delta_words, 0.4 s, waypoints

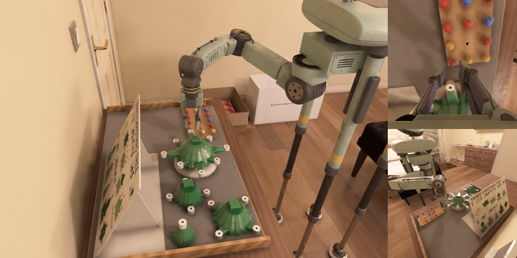R -7 672 958, 1 100 0, 100 -1 3, 30. Base. Camera 756, 0 59 81, 100 0 0

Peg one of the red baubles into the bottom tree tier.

R down 36 away 4 tipaway 0 B500500500
